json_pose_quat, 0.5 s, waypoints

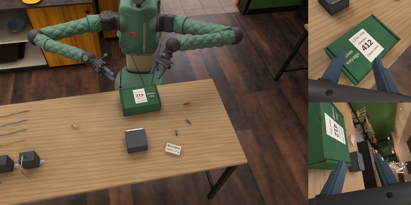R 697 -141 180, 62 77 -13, 17 4 99, 50. L 711 131 224, 53 -46 -71, -66 -75 0, 50. Base. Camera 1783 81 1423, -58 3 -81, 0 100 4
{"right": {"position": [0.697, -0.141, 0.180], "rotation": [0.184, 0.287, 0.696, 0.632], "gripper": 0.050}, "left": {"position": [0.711, 0.131, 0.224], "rotation": [0.133, 0.865, -0.326, 0.358], "gripper": 0.050}, "base": [0.000, 0.000, 0.000]}

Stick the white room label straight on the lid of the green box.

{"done": true}
